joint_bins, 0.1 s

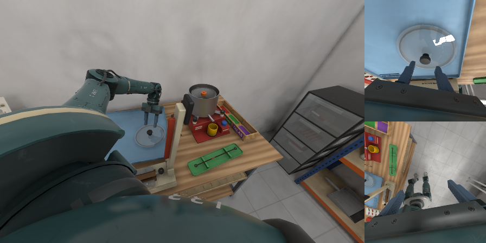R joints 157 34 -121 89 -38 105 -134, 369 -193 1387, 0 0 -100, 0 -100 0, 110. L joints 84 61 -118 54 -67 92 8, 374 525 919, -47 -17 -86, 34 -94 0, 50. Torso joints 486. Base. Head 39 43. Camera 93 52 1420, 57 47 -68, 63 -77 0

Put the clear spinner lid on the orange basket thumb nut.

128 128 128 128 128 128 128 255 124 129 128 129 129 123 129 117 128 128 128 128 128 128
